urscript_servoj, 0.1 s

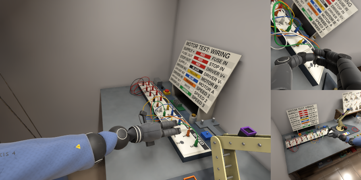R joints 17 55 -53 88 22 -11 105, 872 -477 105, 96 10 -27, 26 -69 67, 0, tips 0 -14 160, 15 3 160, -15 11 161. Torso joints 934. Base. Camera 543 -840 538, 34 81 -47, 92 -39 0
servoj([0.2960, 0.9544, -0.9199, 1.5360, 0.3882, -0.1974, 1.8268])
rq_move(255)
set_thumb([0.000, -0.014, 0.160])
set_index([0.015, 0.003, 0.160])
set_middle([-0.015, 0.011, 0.161])
set_torso([0.934])
set_base([0.000, 0.000, 0.0000])

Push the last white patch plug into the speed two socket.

servoj([0.2486, 0.8898, -0.8475, 1.4702, 0.4701, -0.1267, 2.0409])
set_thumb([0.000, 0.004, 0.147])
set_index([0.015, -0.010, 0.151])
set_middle([-0.015, -0.003, 0.152])
set_base([0.000, 0.000, 0.0004])
